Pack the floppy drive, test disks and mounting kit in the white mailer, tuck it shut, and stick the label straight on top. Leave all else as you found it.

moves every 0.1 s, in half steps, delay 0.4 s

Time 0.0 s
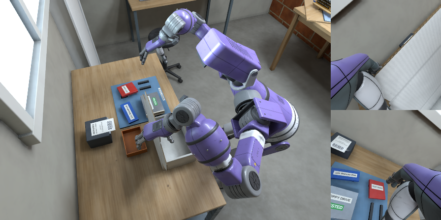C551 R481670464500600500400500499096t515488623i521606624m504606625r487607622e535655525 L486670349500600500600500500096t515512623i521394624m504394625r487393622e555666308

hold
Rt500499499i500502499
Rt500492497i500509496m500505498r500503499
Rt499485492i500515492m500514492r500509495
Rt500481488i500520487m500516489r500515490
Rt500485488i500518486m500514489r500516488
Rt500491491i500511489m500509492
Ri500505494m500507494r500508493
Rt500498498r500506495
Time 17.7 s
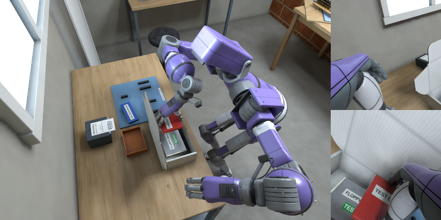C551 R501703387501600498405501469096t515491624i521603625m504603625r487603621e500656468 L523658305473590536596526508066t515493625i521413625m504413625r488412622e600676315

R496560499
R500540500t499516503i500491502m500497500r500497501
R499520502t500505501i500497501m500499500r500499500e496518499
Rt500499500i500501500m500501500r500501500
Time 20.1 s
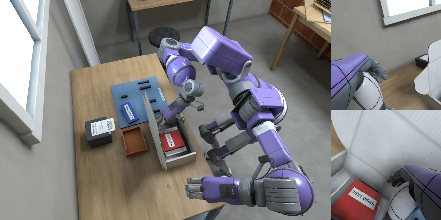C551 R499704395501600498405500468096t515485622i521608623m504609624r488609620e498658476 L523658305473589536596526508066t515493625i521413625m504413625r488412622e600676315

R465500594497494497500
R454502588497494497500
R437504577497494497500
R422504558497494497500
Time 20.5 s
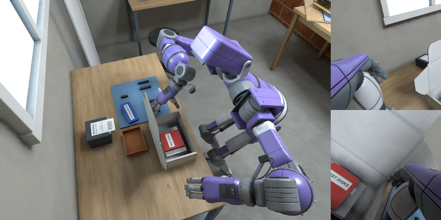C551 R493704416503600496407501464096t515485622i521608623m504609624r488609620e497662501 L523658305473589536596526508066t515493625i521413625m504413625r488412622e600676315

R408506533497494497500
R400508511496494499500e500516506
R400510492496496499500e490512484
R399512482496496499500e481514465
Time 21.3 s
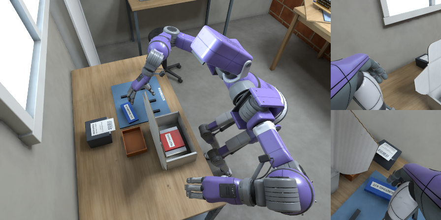C551 R459706433508599490410503456096t515485622i521608623m504609624r488609620e501673519 L523658305473590536596526508066t515493625i521413625m504413625r488412622e600676315

R481506494490490497500t500507501m500494500r500494500
R495502496t500504500i500493500m500495500r500495500
Rt500505501i500497501m500499500r500496500
Rt500511501i500495501m500497500r500497500
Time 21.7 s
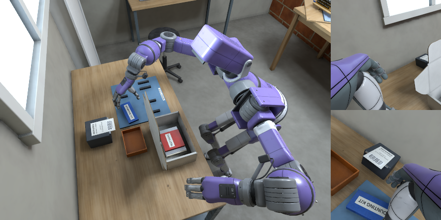C551 R443709429512598485414503448091t515494624i521601625m504600625r488600621e498676512 L523658305473590536596526508066t515493625i521413625m504413625r488412622e601676315

R500506500502500501500t500503500i500497500m500497500r500497500
R499538502508508507500i500499500m500499500
R498572501514514510500t500504500i500497500m500497500r500494500
R500576500508510507500t500504500i500496500m500495500
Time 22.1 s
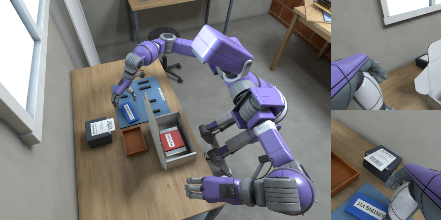C551 R443709429512598484415502447078t515502625i521594626m504596625r488595621e498677512 L523658305473590536596526508066t515493625i521413625m504413625r488412622e601676315

R503558497503504503500t500504500m500495500r500495500
R503532497i500496500m500495500r500497500
R501510498i500499500m500499500
Rt500506500i500497500m500498500
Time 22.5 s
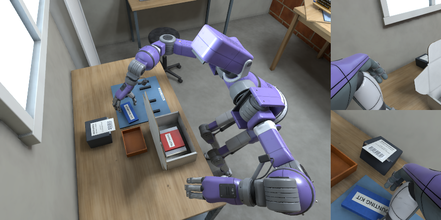C551 R442721429507599490412501453069t515506625i521589626m504592625r488589621e497680512 L523658305473590536596526508066t515493625i521413625m504413625r488412622e601676315

Rt500503500i500496500m500495500r500497500
Rt500507500i500491500m500490500r500491500
Rt500511500i500489500m500488500r500488500
Ri500488500m500488500r500488500
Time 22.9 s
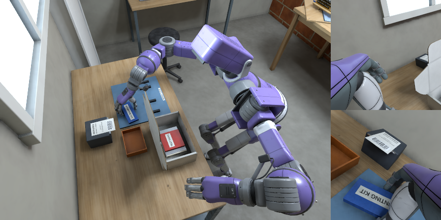C551 R443725429506599490411501453063t515509625i521586626m504588625r488587621e497682511 L523658305473590536596526508066t515493625i521413625m504413625r488412622e601676315

Rt500502500i500499500m500501500r499500500
Rt500510499i500498499m500502499r500499500
Rt500517498i500496499m500501499
Ri500494499m500498499r500499500
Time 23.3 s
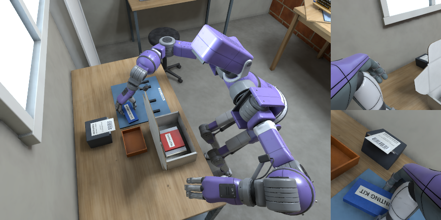C551 R443725429506599490411501453051t515511625i521578626m504578626r488577622e497682511 L523658305473590536596526508066t515493625i521413625m504413625r488412622e601676315

R500496500t499516498i500491499m500495500
R500482500i500490499
R500466500
R500454500m500495499
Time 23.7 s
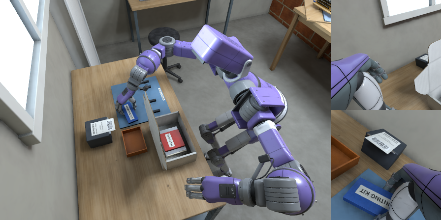C551 R443725429506599490411501453051t516513625i521580626m504580625r487579622e497682511 L523658305473590536596526508066t515493625i521413625m504413625r488412622e601676315

R500450500
R500468500
R500488500
hold
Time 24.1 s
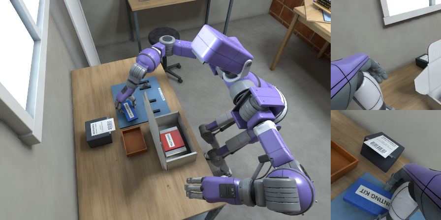C551 R442719429506599490411500454051t515513625i521579626m504580626r487579622e497679511 L523658305473590536596526508066t515493625i521413625m504413625r488412622e601676315

hold
R545486512496504499500
R587472524494510498500
R605466532494512498500e530478568
R606468530495512496500
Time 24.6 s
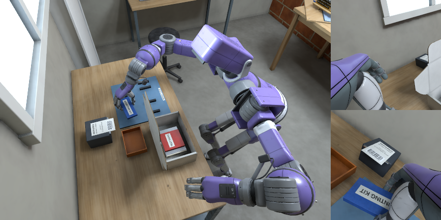C551 R443715429506599490412501453051t515513625i521579626m504579625r487579622e497678511 L523658305473590536596526508066t515493625i521413625m504413625r488412622e601676315

R605470519495512496500
R603468504493512496500
R599474478495510496500
R591478448497506497500i499491499r501497499
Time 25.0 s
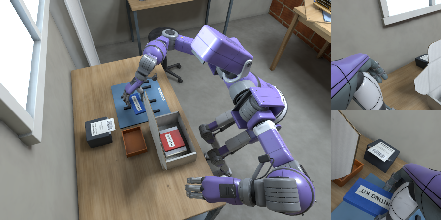C551 R460709434506599486408499460051t515513625i521579626m504579625r487579622e503674524 L523658305473590536596526508066t515493625i521413625m504413625r488412622e600677315

R573486420
R552494405e465470402
R541498393e470470386
R535500392
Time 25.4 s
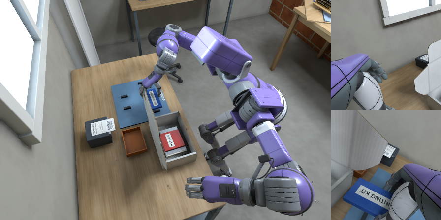C551 R482703432506598481405499467051t515513625i521579626m504579625r487579622e503670522 L523658305473590536596526508066t515493625i521413625m504413625r488412622e600677315

R530502394
R528502394
R527510397
R524524407
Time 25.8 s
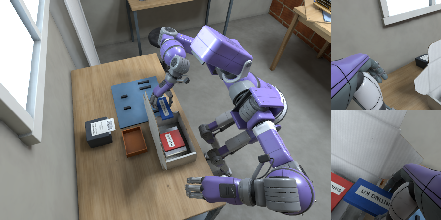C551 R493702411507598481405500468051t515513625i521579626m504579625r488579621e496664498 L523658305473590536596525508066t515493625i521413625m504413625r488412622e600676315

R512552441
R499574477
R493568496
R498544499t499512498i500493499m500497499r500499500
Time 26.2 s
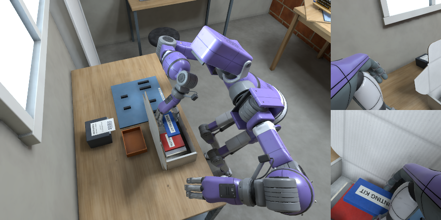C551 R500704388507598481405500468051t515513625i521579626m504579625r488579621e497663475 L523658305473590536596526508066t515493625i521413625m504413625r488412622e600676315

R500522500t500504500i500498500m500499500
R499506502t500499500i500501500m500501500r500501500
R499504502500502500500i500502500
Rt500499500i500502500m500503501r500502500
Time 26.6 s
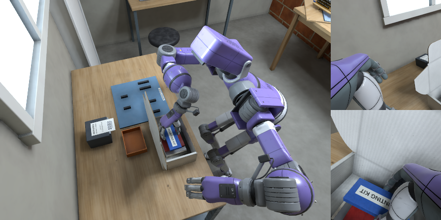C551 R500717382507598481405500468051t515513625i521579626m504579625r488579621e496670472 L523658305473590536596526508066t515493625i521413625m504413625r488412622e600676315

Rt500499500i500503500m500504501r500503500
Rt500495500i500506500m500508501r500507500
Rm500509501r500507500
Rt500497500m500510501
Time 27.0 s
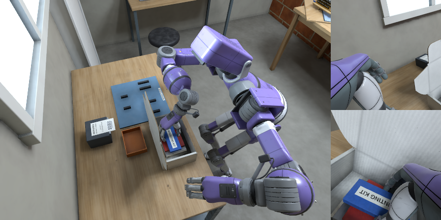C551 R500718382506598480405499468054t515511625i521581626m504580625r488580621e496671471 L523658305473590536596526508066t515493625i521413625m504413625r488412622e600676315

Rt500500499m500508501r500501500
Rt500501500m500507501
hold
hold
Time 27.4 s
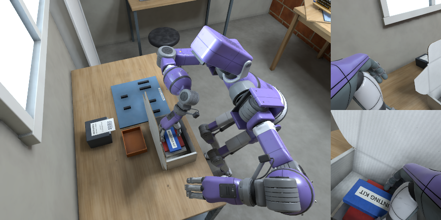C551 R500718382506598480405499469064t515506625i521586626m504584625r488587621e496671471 L523658305473590536596526508066t515493625i521413625m504413625r488412622e600676315

hold
hold
R500500500 L500498500
R500492500m499503501e501488502 L500490500e500490500
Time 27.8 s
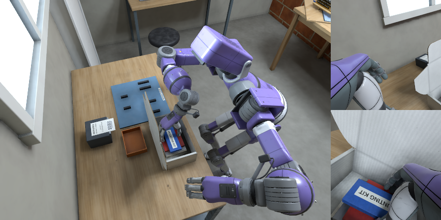C551 R500718382506598480405499469065t515507625i521587626m504588625r488587621e496671471 L523658305473590536596526508066t515493625i521413625m504413625r488412622e600676315

R500476500m499502500e503476503 L500474500e500476500
R499460502m500498500e505466504 L502460501e496466501
R499452502499500502500m500496500e505464504 L502452501e490464499
R500458500m500496500e506464502 L500458500499500502500e490468499
R500466500e504468501 L500468500e492474498
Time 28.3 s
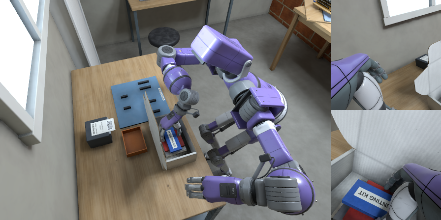C551 R500716382506598480405500468067t515507625i521587626m504591626r488587621e496668472 L523655305473589536596526508066t515493625i521413625m504413625r488412622e600674315

R500474500e503476503 L501474498e492480498
R500476500e502474501 L500476500e490480499
R500478500e502476501 L499478502e494482498
R500474500e501476502 L500474500e492480500
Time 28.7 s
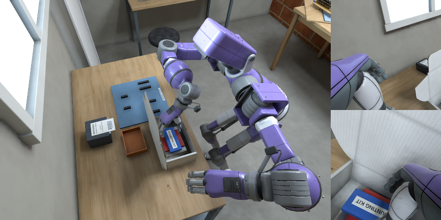C551 R500707382505598480405499468065t515507625i521587626m504587626r488587621e497660472 L523646305472589536596527508066t515493625i521413625m504413625r488412622e598667315

R500470500e503472503 L500470500e490476499
R500468500e505468504 L500468500e492474500
R500470500e503470503 L500470500e494472500
R500468500e503470503 L500468500e487474500
